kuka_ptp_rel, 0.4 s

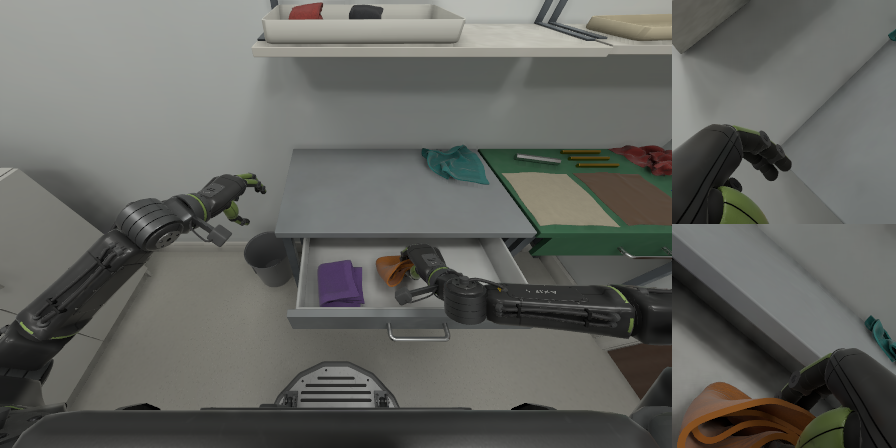R joints 61 63 -104 133 -7 -64 96, 407 -197 730, 29 4 -95, 95 10 30, 9, tips 16 34 124, 24 58 124, 6 58 124, -10 43 56, -22 42 51. L joints 20 55 -20 129 38 -54 28, 489 205 888, 44 -17 -88, -81 34 -47, 70, tips 15 -4 124, 24 -89 125, 7 -89 125, -10 -40 66, -22 -39 59. Torso joints 315. Base. Head 0 50. Camera 98 0 1280, 64 0 -76, 0 -100 0

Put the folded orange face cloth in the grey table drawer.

R: PTP_REL {A1 -0.38, A2 0.55, A3 -0.43, A4 -0.53, A5 2.67, A6 1.26, A7 -1.14}
R: GRIP(0.0)
L: GRIP(69.9)
